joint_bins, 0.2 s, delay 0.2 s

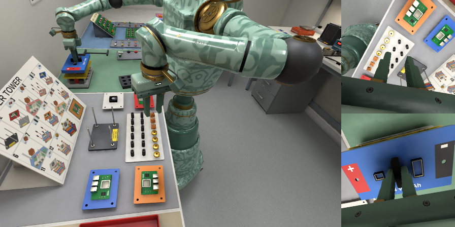R joints 82 36 -94 67 -122 93 13, 556 -276 992, -1 0 -100, -15 -99 0, 13. L joints 40 95 -36 133 127 -106 -6, 292 391 1125, 0 -1 -100, 98 19 0, 28. Torso joints 440. Base. Camera 407 806 1488, -29 -70 -65, -95 31 9

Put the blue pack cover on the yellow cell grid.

128 128 128 128 128 128 128 14 128 128 128 128 128 128 128 64 128 128 128 128
